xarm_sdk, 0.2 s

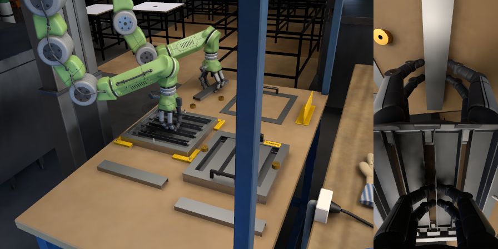R 379 9 25, -1 3 -100, -2 100 3, 0, tips 18 -7 146, 18 9 147, -18 9 147, -18 -6 146. L 359 430 17, 0 0 -100, -99 15 0, 44, tips 18 29 147, 18 -30 146, -18 -30 147, -18 30 147. Base. Camera 1030 -998 709, -44 75 -49, 88 47 -5
right.set_servo_cartesian([379.1, 8.5, 25.0, 178.4, -0.4, -179.0])
right.set_gripper_position(0)
right.move_thumb(18.4, -7.2, 146.3)
right.move_index(18.4, 8.7, 147.3)
right.move_middle(-18.4, 8.8, 146.7)
right.move_ring(-18.4, -6.2, 146.1)
left.set_servo_cartesian([359.3, 430.4, 17.4, -180.0, 0.0, -98.7])
left.set_gripper_position(294)
left.move_thumb(18.4, 29.4, 146.6)
left.move_index(18.4, -30.2, 146.5)
left.move_middle(-18.4, -29.8, 146.5)
left.move_ring(-18.4, 29.9, 146.6)
base.move(0.0, 0.0, 0.0)

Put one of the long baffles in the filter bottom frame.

right.set_servo_cartesian([379.1, 7.6, 24.3, 178.3, -0.5, -179.1])
right.set_gripper_position(7)
right.move_thumb(18.4, -8.1, 146.1)
right.move_index(18.4, 9.0, 146.2)
right.move_middle(-18.4, 9.1, 145.6)
right.move_ring(-18.4, -8.2, 145.8)
left.set_servo_cartesian([359.4, 430.2, 17.6, -180.0, 0.0, -98.8])
left.set_gripper_position(273)
left.move_thumb(18.4, 29.8, 146.6)
left.move_index(18.4, -28.7, 146.5)
left.move_middle(-18.4, -29.5, 147.6)
left.move_ring(-18.4, 24.3, 146.6)
base.move(-0.1, 0.0, 0.0)
